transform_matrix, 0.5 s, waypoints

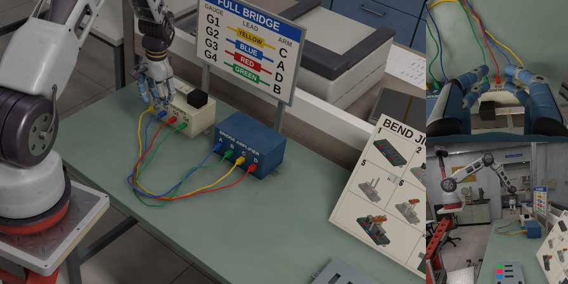R 720 48 156, 0 1 -100, 33 94 0, 26, tips 18 -21 147, 18 21 146, -18 21 147, -18 -21 146. Base. Camera -463 -612 1141, 71 28 -64, 42 -91 6
matrix: -0.945 0.328 -0.001 0.720 0.328 0.945 0.006 0.048 0.003 0.005 -1.000 0.156; gripper: 0.026; thumb: 0.018 -0.021 0.147; index: 0.018 0.021 0.146; middle: -0.018 0.021 0.147; ring: -0.018 -0.021 0.146
base: 0.000 0.000 0.000

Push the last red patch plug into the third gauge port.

matrix: -0.945 0.328 -0.006 0.713 0.328 0.945 0.005 0.049 0.007 0.003 -1.000 0.165; gripper: 0.027; middle: -0.018 0.022 0.147
